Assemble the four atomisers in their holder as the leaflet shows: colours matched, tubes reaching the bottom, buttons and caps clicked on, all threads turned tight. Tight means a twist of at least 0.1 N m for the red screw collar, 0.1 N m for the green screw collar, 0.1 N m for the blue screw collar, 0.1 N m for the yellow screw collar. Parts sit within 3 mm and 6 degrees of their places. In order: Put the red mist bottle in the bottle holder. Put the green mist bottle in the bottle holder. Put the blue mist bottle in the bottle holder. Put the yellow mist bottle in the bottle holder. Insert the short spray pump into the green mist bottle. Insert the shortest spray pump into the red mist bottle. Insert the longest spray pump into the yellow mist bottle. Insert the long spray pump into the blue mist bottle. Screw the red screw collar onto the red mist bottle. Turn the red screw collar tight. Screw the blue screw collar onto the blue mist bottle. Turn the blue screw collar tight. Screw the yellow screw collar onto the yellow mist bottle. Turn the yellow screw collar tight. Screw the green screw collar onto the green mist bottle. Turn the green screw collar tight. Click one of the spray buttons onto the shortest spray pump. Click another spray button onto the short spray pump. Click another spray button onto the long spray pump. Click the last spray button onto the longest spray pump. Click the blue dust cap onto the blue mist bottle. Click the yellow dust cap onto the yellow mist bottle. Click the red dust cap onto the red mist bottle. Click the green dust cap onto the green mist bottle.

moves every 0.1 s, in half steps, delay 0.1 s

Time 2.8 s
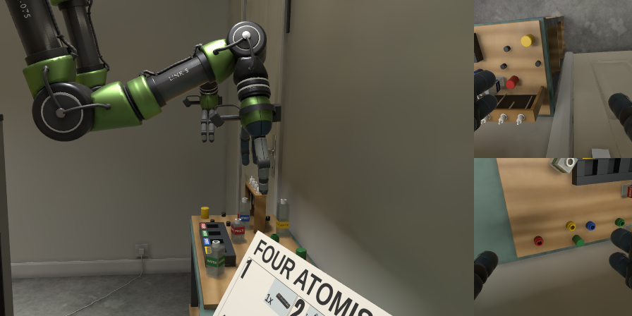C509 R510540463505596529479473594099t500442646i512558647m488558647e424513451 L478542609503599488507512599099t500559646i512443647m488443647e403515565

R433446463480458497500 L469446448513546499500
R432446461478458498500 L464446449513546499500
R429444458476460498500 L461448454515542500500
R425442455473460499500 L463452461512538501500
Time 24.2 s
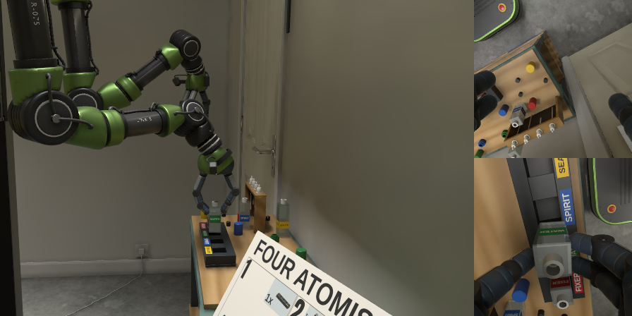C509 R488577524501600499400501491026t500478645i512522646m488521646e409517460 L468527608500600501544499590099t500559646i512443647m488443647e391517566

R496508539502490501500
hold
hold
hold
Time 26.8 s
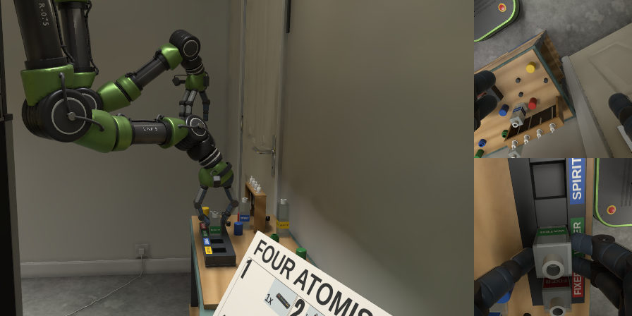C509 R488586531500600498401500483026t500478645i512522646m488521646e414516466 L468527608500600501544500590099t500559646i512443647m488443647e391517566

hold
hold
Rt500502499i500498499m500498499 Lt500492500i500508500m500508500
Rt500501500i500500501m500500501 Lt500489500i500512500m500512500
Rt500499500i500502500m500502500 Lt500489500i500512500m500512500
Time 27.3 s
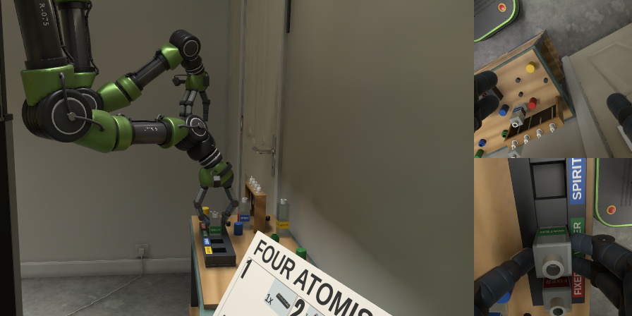C509 R488586531500600498401500483027t500478645i512522646m488522646e414516466 L468527608500600501544500590091t500555646i512447647m488447647e391517566

Rt500497500i500503500m500503500 Lt500489500i500512500m500512500
Rt500496500i500504500m500504500 Lt500489500i500512500m500512500
Rt500496500i500503500 Lt500489500i500512500m500512500
Rt500497500m500503500 Lt500488500i500510500m500510500
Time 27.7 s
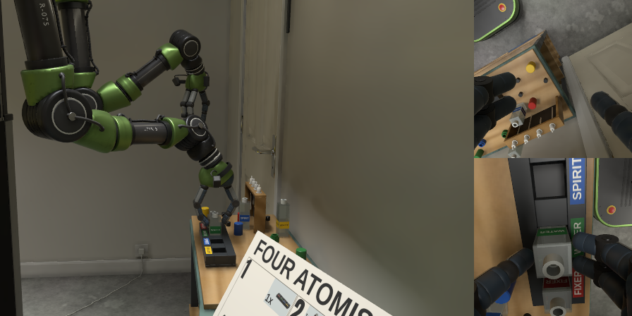C509 R488586531500600498401500483032t500475645i512525646m488524647e414516466 L468527608500600501544500590066t500543646i512460647m488460647e391517566

Rt500498500i500501500 Lt500494499i500504499m500504499
Ri500501500 Lt500497500i500503500m500503500
Lt500495499i500504500m500504500
Lt500487497i500509498m500509498
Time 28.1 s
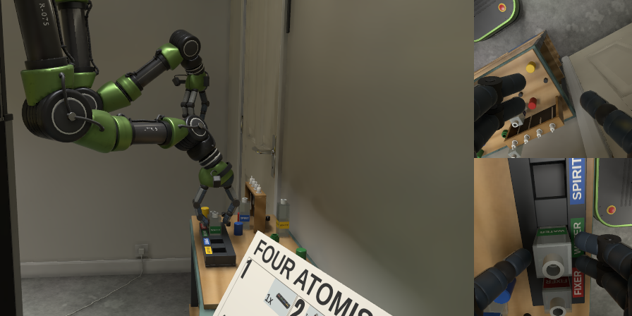C509 R488586531500600498401500483038t500472645i512527647m488527647e414516466 L468527608500600501544500590047t500533645i512469646m488469646e391517566

Lt500497500i500502500m500502500
R498488499 L505504491500498500500t500504501i500498501m500498501
R498466499 L516516478501494498500
R498438493500504500500 L530532461499490496500
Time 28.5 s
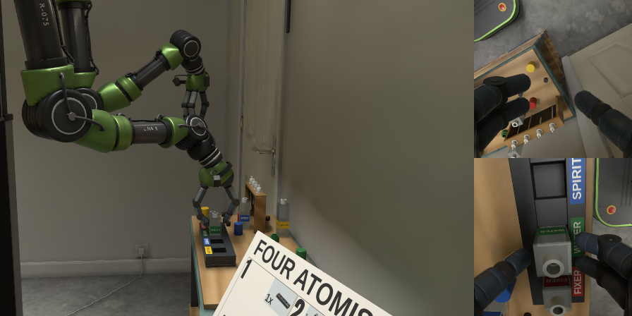C509 R488585531500600498401500483038t500472645i512527647m488527647e414516466 L468527607500600500543500590040t500529645i512472647m488472647e391517566

R498414480500512500500 L543546445499486496500t500501500i500499500m500499500
R500406456500520500500 L554556431498482493500
R504412423500528500500 L563564422498480493500
R505424396500534500500 L569568417498478493500
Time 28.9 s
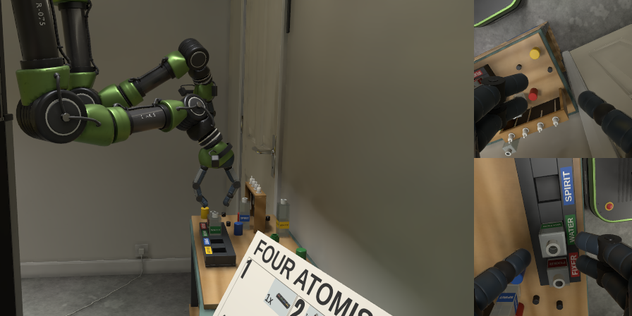C509 R488571527500600499400500491038t500472645i512527647m488527647e412516463 L476536598503600500535499594044t500531645i512470647m488470647e392517566

R506432380500536500500 L572570416498478493500
R506438373500538500500 L572570414499478491500
R506440373500538500500 L570572416497478491500
R506440373500538500500 L570572416497478491500
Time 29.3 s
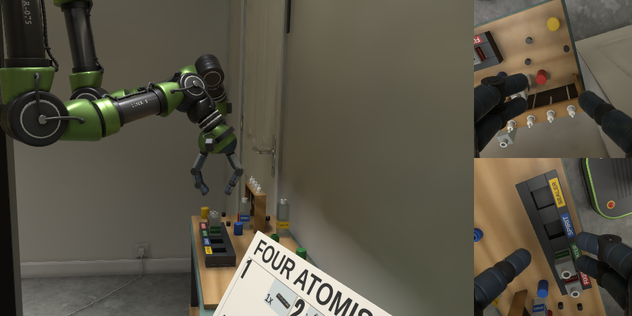C509 R490560507500600500401500512038t500472645i512527647m488527647e406517457 L489548584507600500522499597044t500531645i512470647m488470647e397516565

R506440373498536499500 L567574417497478491500
R506440373498536499500 L563574424499478491500
R506440373498538499500 L553574435498480493500
R506440373497538501500 L539570452498484493500
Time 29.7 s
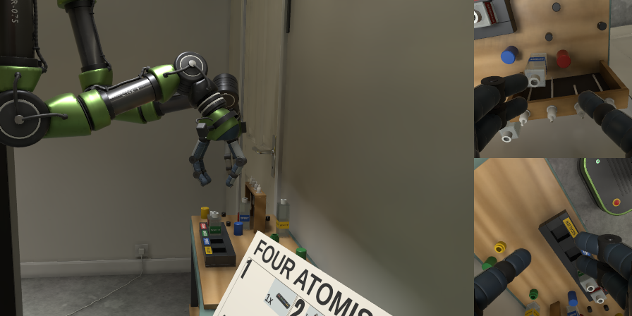C509 R491551488500600501405500531038t500472645i512527647m488527647e401517454 L500560572511599500511499599044t500531645i512470647m488470647e407515563

R506440373497538501500 L525564470497488495500
R505438375498538499500 L512546483
R505438375500538500500 L502526494499496497500
R506442380500536500500
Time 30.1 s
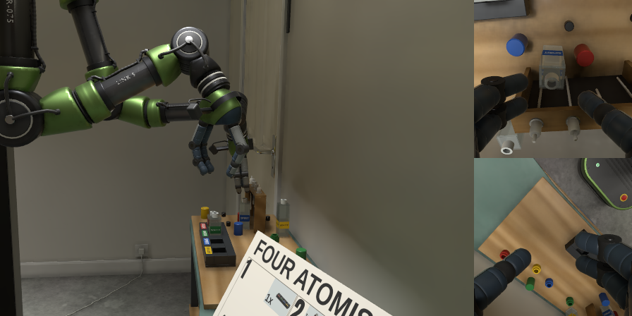C509 R492539464500600501416500554038t500472645i512527647m488527647e400517455 L506572565514599500502499600044t500531645i512470647m488470647e412514561

R505446388498532499500
R506452403498528499500
R505462422497522501500
R503474446
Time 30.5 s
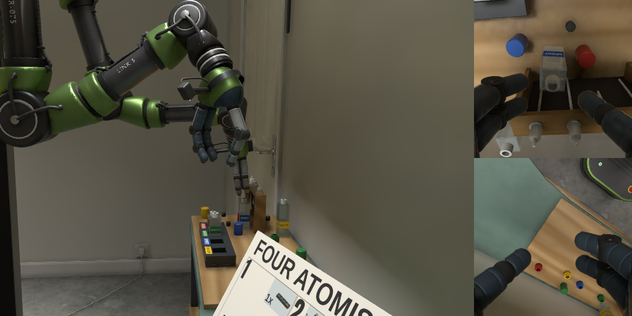C509 R494530445500600501427499569038t500472645i512527647m488527647e405517456 L506572565514599500502500600044t500531645i512470647m488470647e412514561

R499486470497506501500
hold
hold
hold
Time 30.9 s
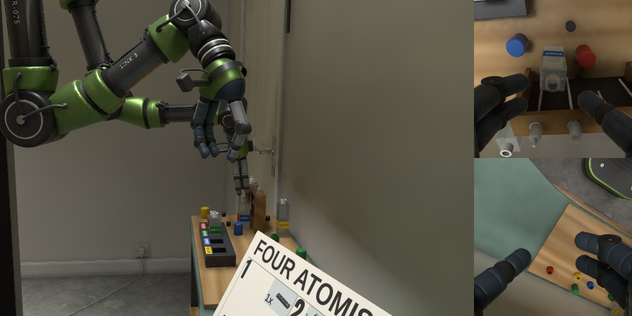C509 R494528440500600501430499572038t500472645i512527647m488527647e408517456 L506572565514599500502500600044t500531645i512470647m488470647e412514561

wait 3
R497498501 L500498500
R497498503
L499498502
hold
R497500501
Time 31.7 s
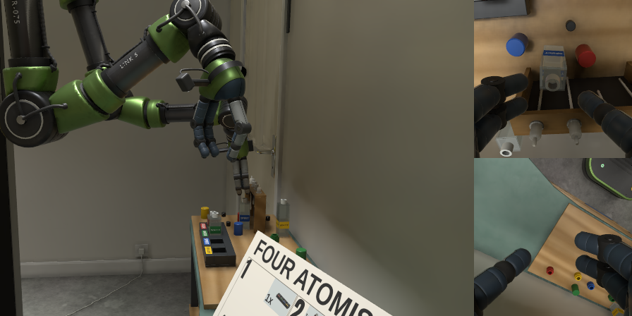C509 R494528440500600500430500572038t500472645i512527647m488527647e408517456 L506572565514599500502500600044t500531645i512470647m488470647e412513561

hold
hold
L500512500500496500500
L501524498500492500500
L501536498
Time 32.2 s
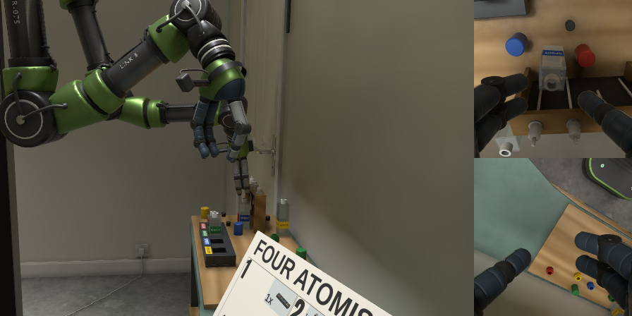C509 R494528440500600500430500572038t500472645i512527647m488527647e408517456 L506573565514599500501500600044t500531645i512470647m488470647e413513561

L503540499500494500500
L504540499
L503538499
L502532501
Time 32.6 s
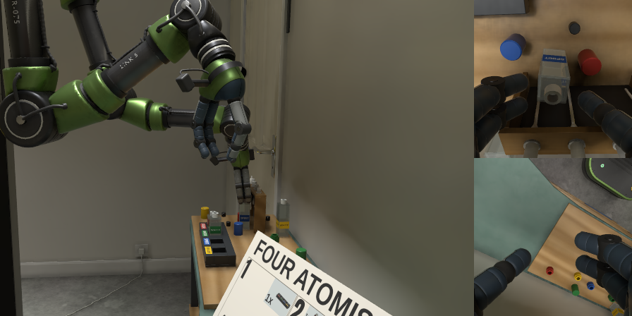C509 R494528440500600500430500572038t500472645i512527647m488527647e408517456 L507580565514599501497500600044t500531645i512470647m488470647e415513560

L502526501
hold
hold
L497500501
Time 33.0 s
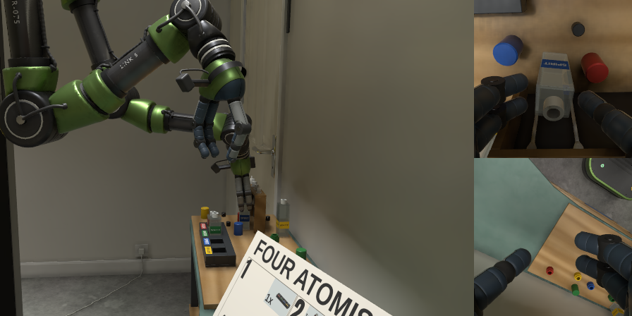C509 R494528440500600500430500572038t500472645i512527647m488527647e408517456 L508585565514599501497500600044t500531645i512470647m488470647e417512560

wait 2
Lt500495500i500505500m500505500
hold
Lt500495500i500505500m500505500
Lt500495500i500505500m500505500
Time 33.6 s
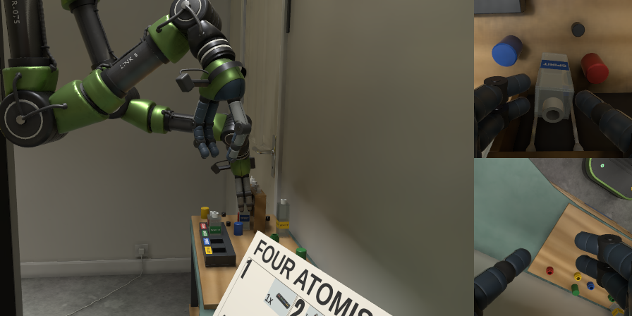C509 R494528440500600500430500572038t500472645i512527647m488527647e408517456 L508585565514599501497500600037t500528645i512473647m488473647e417512560

Lt500499500i500501500m500501500
Lt500495499i500505499m500505499
Lt500498500i500502500m500502500
Lt500494499i500505499m500505499
Lt500490497i500508498m500508498
hold
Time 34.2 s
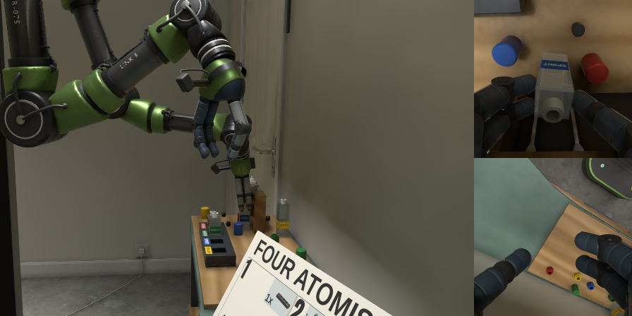C509 R494528440500600500430500572038t500472645i512527647m488527647e408517456 L508585565514599501497500600027t500523645i512478647m488478647e417512560

L496488499500504500500
L492468498500510500500t500494498i500506498m500506498
L488448486500520500500t500495499
L481432468498530499500i500505499m500505499
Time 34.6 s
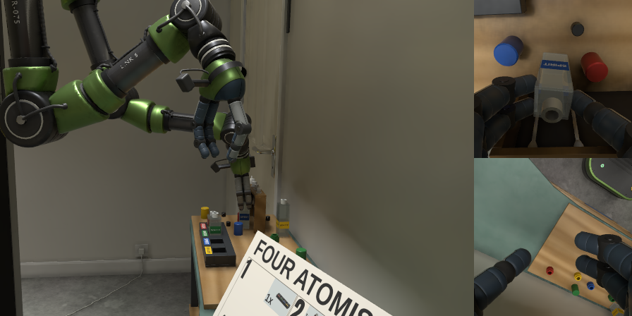C509 R494528440500600500430500572038t500472645i512527647m488527647e408517456 L507583564514599501499500600025t500521645i512479646m488479646e416513560

L474428450500538500500t500495499
L471430434500542500500i500504499m500504499
L470434425500544500500t500495499
L471436421500546500500t500496499i500503499m500503499
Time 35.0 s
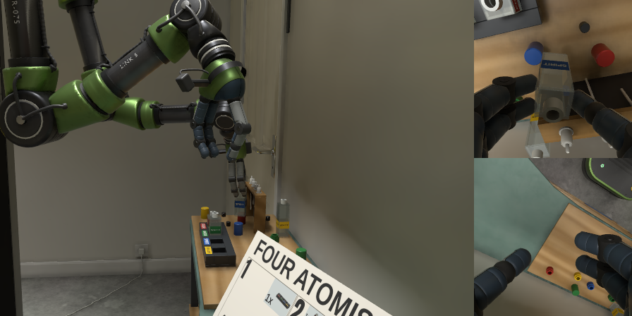C509 R494528440500600500430500572038t500472645i512527647m488527647e408517456 L504571557514599498519500598026t500522645i512479647m488479647e408514560

L471436421500546500500
L469438420499546502500t500497499
L469438420497544501500
L469436420498544499500
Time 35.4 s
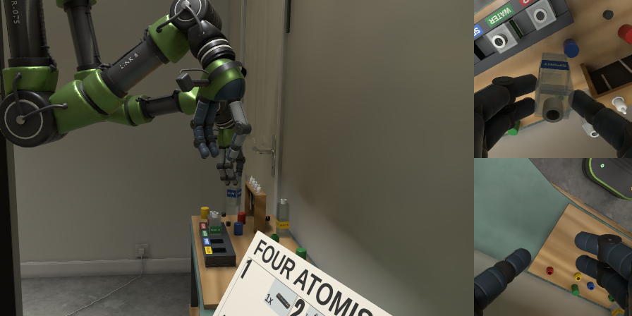C509 R494528440500600500430500572038t500472645i512527647m488527647e408517456 L499561543512599494545499589026t500522645i512479647m488479647e403515559

L471436421498544499500t500496499
L469436420500546500500
L469444420499546502500t500495499
L469454420500546500500
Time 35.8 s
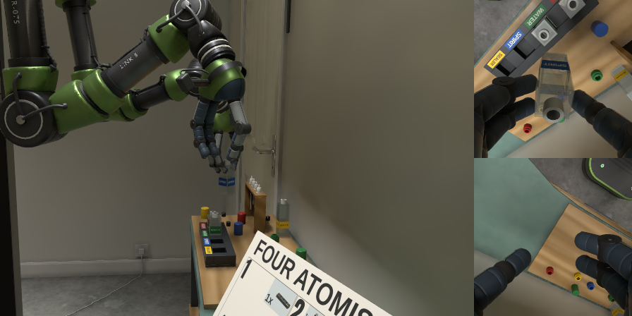C509 R494528440500600500430500572038t500472645i512527647m488527647e408517456 L494550529511599491567500574027t500523645i512479646m488479646e402516558

L474488432497546501500
L483536456498546499500
L491578482497544501500
L495598496498544499500t500497499
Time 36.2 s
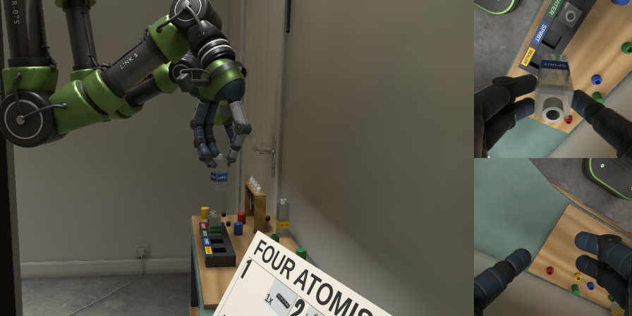C509 R494528440500600500430500572038t500472645i512527647m488527647e408517456 L490547517507599489585500553026t500522645i512479647m488478647e400516557

L497602501498544499500
L497602503498542499500
L499590502498538499500
L497576501498530499500t500496499
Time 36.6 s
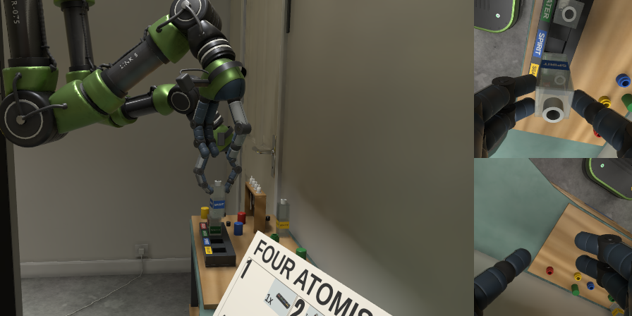C509 R494528440500600500430500572038t500472645i512527647m488527647e408517456 L490562516504599487595500532027t500522645i512479647m488479646e396516560

L497552501499518497500
L497528501
hold
hold
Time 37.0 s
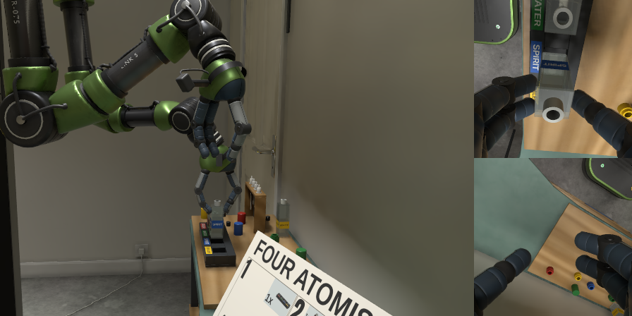C509 R494528440500600500430500572038t500472645i512527647m488527647e408517456 L490574516502599486599500515027t500522645i512479646m488479646e395517561

L497500501500500500500
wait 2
L499502502
L500504500501502498500
L498508499
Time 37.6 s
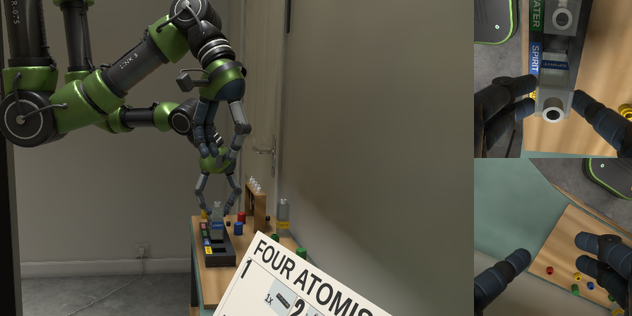C509 R494528440500600500430500572038t500472645i512527647m488527647e408517456 L490575516502599486599500515027t500522645i512479646m488479646e395517561

L498510499
L497514501500500500500
L497514501
L497512501
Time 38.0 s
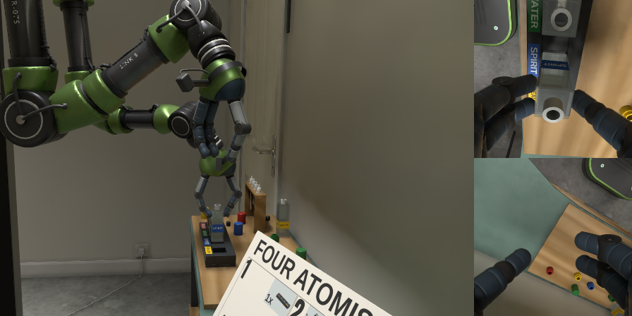C509 R494528440500600500430500572038t500472645i512527647m488527647e408517456 L490577516502599486599499514027t500522645i512479646m488479646e395517561

L497512501
L497512501
L497512501
L498512499
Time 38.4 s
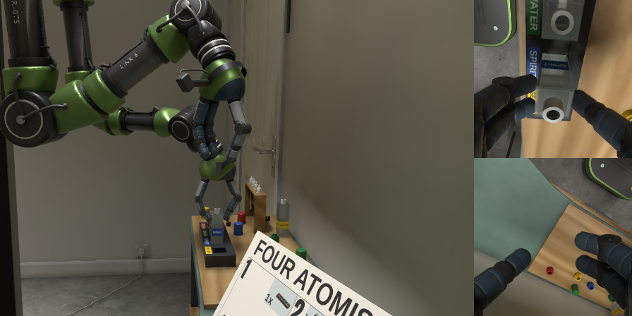C509 R494528440500600500430500572038t500472645i512527647m488527647e408517456 L490579516502599486599500514027t500522645i512479646m488479646e395517561

L498514499
L498514499
L499514502
L499510502
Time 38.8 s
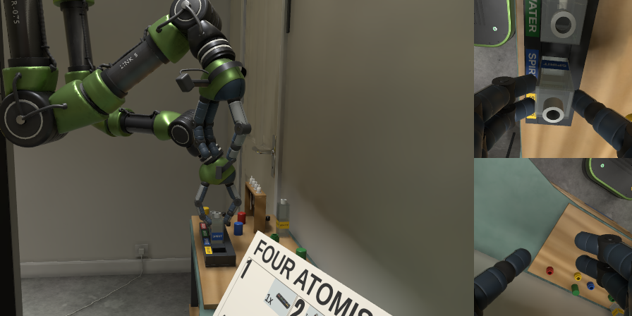C509 R494528440500600500430500572038t500472645i512527647m488527647e408517456 L490582516502599486599500514027t500522645i512479646m488479646e395517561

hold
hold
L497498501m500504499
Lt500495498i500504499
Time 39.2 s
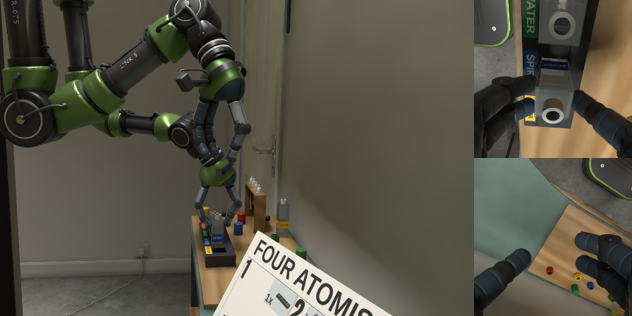C509 R494528440500600500430500572038t500472645i512527647m488527647e408517456 L490583516503599486599499514026t500522645i512479646m488479646e395516561

hold
Lt500495499
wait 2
Lt500497499i500503499m500503499
L497500501t500499500i500501500m500501500
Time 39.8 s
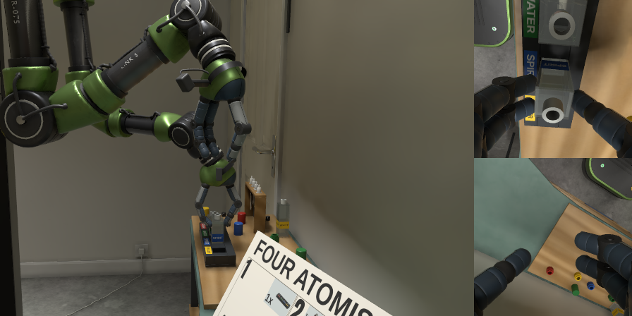C509 R494528440500600500430500572038t500472645i512527647m488527647e408517456 L490583516502599486599500514026t500522645i512479646m488479646e395517561

Lt500501500i500499500m500499500
Lt500502500i500498500m500498500
Lt500503500i500496500m500496500
Lt500504500i500495500m500495500
Lt500506500i500494500m500494500
Lt500505500
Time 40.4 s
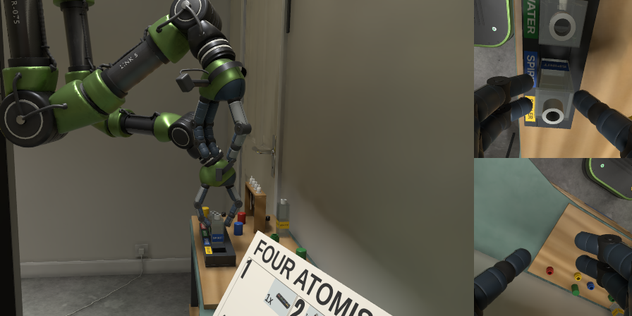C509 R494528440500600500430500572038t500472645i512527647m488527647e408517456 L490583516502599486599500514035t500527645i512474647m488474647e395517561

Li500497500
hold
L497496501
L497476503
L498456508500498500500
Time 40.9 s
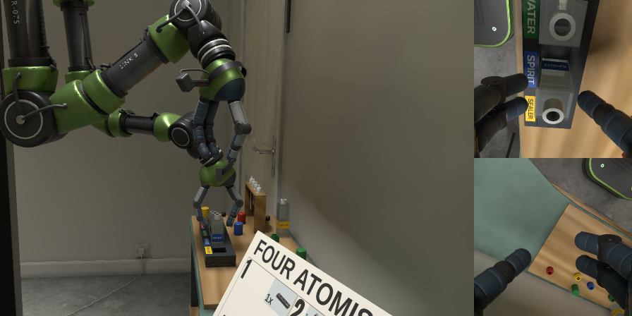C509 R494528440500600500430500572038t500472645i512527647m488527647e408517456 L490583516502599486599500514043t500531645i512470647m488471647e395517561

L501438511500490500500
L505436516500480500500
L514444521500468500500
L525456527500460500500
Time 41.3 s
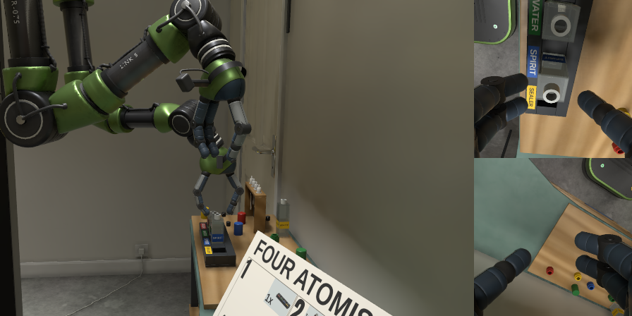C509 R494528440500600500430500572038t500472645i512527647m488527647e408517456 L490574518503599486598500519043t500531645i512470647m488470647e394517562

L534472530500454500500
L540482532500454500500
L541492535502454501500
L541496535502454501500
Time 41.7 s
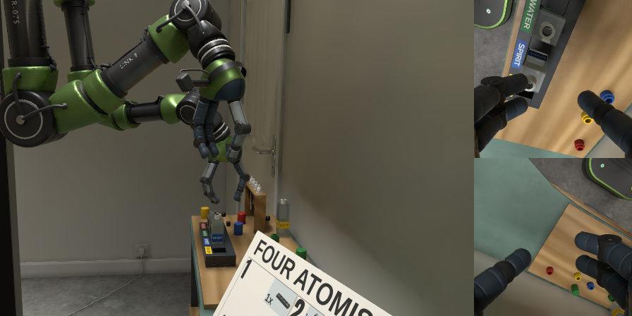C509 R494528440500600500430500572038t500472645i512527647m488527647e408517456 L495569522506599487592500540043t500531645i512470647m488470647e399516560

L541500535502452501500
L541500535500452500500
L544500533501454498500
L543500535501454498500
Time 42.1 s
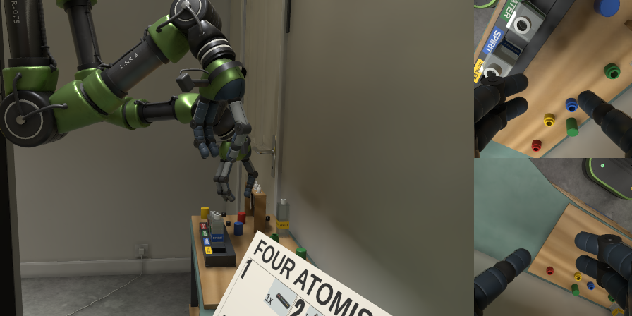C509 R494528440500600500430500572038t500472645i512527647m488527647e408517456 L502568528509599489577500564043t500531645i512470647m488470647e406515557

L542500533500454500500
L542498533500452500500
L544498533500452500500
L543498535502454501500
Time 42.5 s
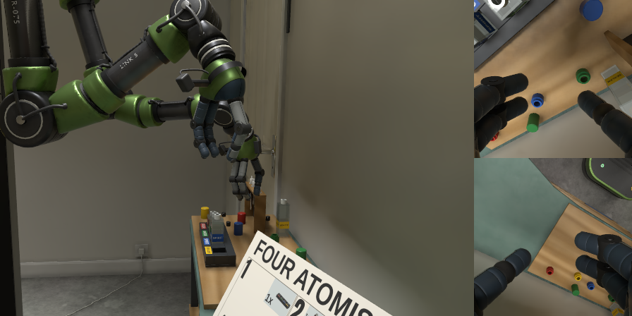C509 R494528440500600500430500572038t500472645i512527647m488527647e408517456 L511569534512599492553500585043t500531645i512470647m488470647e415512555

L543498535502454501500
L541498535500454500500
L542498533501454498500
L541500535500454500500
